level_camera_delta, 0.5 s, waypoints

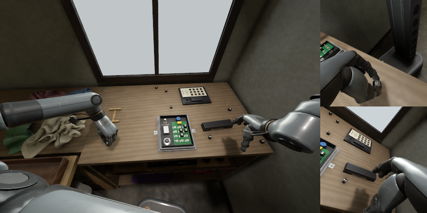R 322 449 251, 0 100 0, 20 0 98, 96, tips 17 -13 122, 29 106 123, 6 107 125, -18 107 121. L -264 588 285, -19 97 -18, -89 -10 44, 1, tips 17 -34 123, 25 -60 125, 6 -44 69, -13 -40 61. Base. Head 11 48. Camera 643, 0 75 66, 100 0 0

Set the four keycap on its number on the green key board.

R500500500 L599466525500522500499t501496499i500504499m500500500r500500500 B500500500
